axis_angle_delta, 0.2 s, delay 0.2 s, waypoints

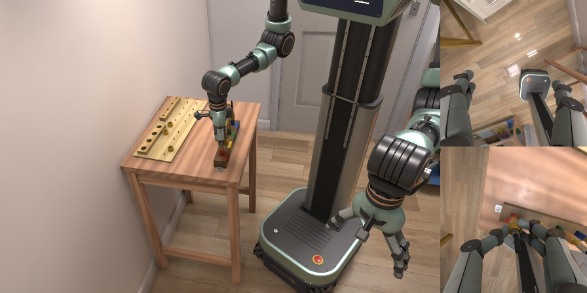R 347 -252 110, -3 -3 -100, -65 -76 4, 11, tips 0 -14 144, 12 14 146, -12 13 146. L 524 335 253, 0 0 -100, 0 -100 0, 126, tips 0 75 145, 12 -74 147, -12 -74 147. Base. Camera 972 410 850, -52 -56 -65, -69 72 -6

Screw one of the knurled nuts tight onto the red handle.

right position: 0.2 0.0 0.0; rotation: 0.00 0.00 -1.00 31.9; gripper: 0.0; thumb: 0.0 2.7 -1.6; index: 0.0 -2.4 -1.1; middle: 0.0 -2.1 -1.0
left position: 0.0 0.0 0.0
base: 0.0 0.0 -0.1
